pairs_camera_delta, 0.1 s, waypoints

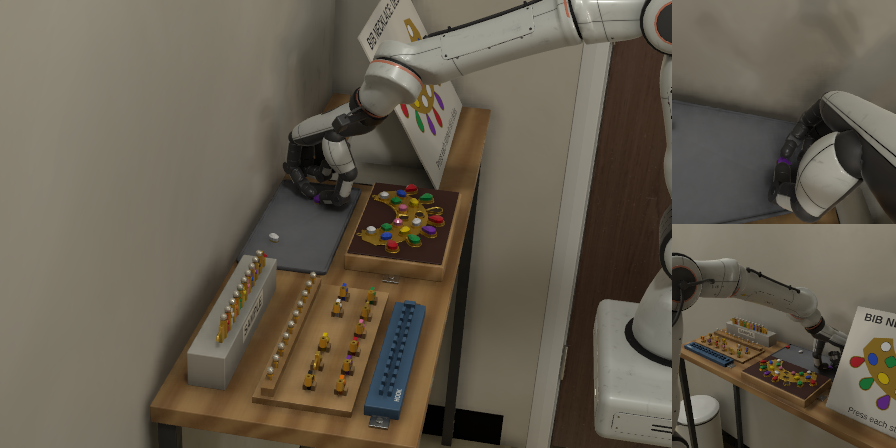R -29 -38 1876, -3 89 46, -75 -33 57, 0, tips 25 50 154, 26 81 156, 9 61 102, -14 57 91, -30 56 81. Base. Camera 1685, 4 -89 -46

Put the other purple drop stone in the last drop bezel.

position x=+0 y=+0 z=+0 rotation rx=+0.1 ry=-0.3 rz=-0.2 grip=+1 thumb thumb_x=+0 thumb_y=+3 thumb_z=+0 index index_x=+0 index_y=-2 index_z=-1 middle middle_x=+0 middle_y=+0 middle_z=-6 ring ring_x=+0 ring_y=+0 ring_z=-5 little little_x=+0 little_y=+1 little_z=-3 | base forward=+0 left=+0 turn_left=+0.0
